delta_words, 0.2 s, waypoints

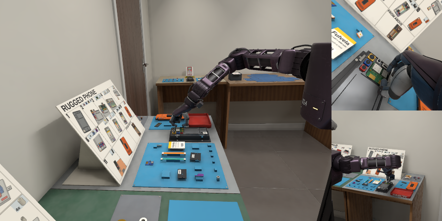R 50 376 849, 0 100 -1, -99 0 10, 11, tips 14 22 91, 14 56 92, 5 36 62, -8 34 55, -18 33 50. Base. Camera 411, -1 32 95, 100 4 0

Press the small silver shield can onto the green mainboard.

R right 8 down 2 ccw 1 open 1t500500500i500500500m500500500r500500500l500500499 B501500500
